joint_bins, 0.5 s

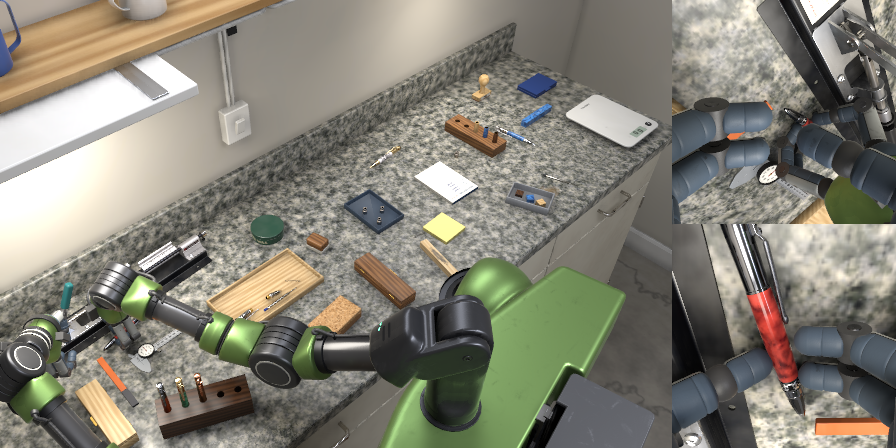R joints -16 57 49 -16 -69 -155, 803 -42 1, 0 0 -100, -99 14 0, 13, tips 0 -15 129, 12 14 131, -12 15 131. L joints -2 47 73 48 -71 139, 800 69 89, 26 -39 -88, 59 -66 46, 14, tips 0 16 129, 12 -15 131, -12 -15 131. Torso joints 509. Base. Camera -104 412 1206, 42 -58 -70, -81 -58 -1

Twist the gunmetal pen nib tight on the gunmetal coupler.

128 128 128 128 128 128 20 128 127 127 128 125 127 128 126 127 128 128 128 128 128 128 29 128 128 128 128 128 128 128 128 128 128 128 128 128
